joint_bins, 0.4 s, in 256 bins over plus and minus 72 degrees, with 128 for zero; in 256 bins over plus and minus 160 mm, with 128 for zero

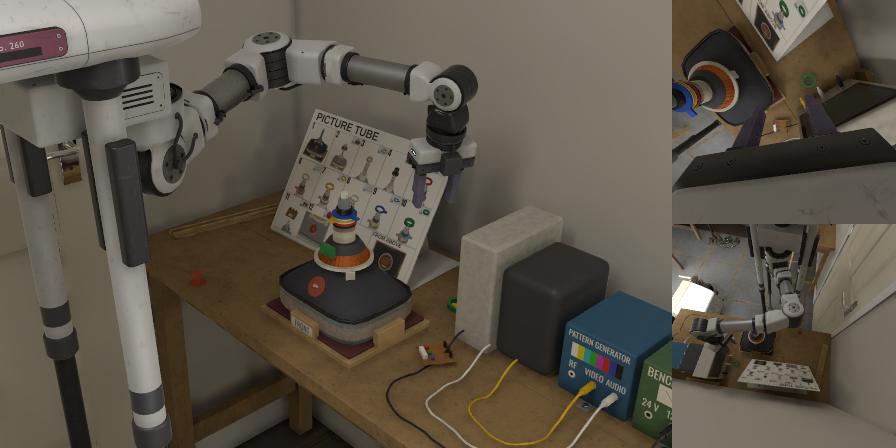R joints -25 101 89 100 85 98 -144, 713 -183 1011, 7 19 -98, 94 -35 -1, 55. Torso joints 680. Base. Camera -332 -1087 1635, 60 67 -44, 75 -67 0

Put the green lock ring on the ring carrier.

132 114 134 109 133 114 139 128 128 128 128 128
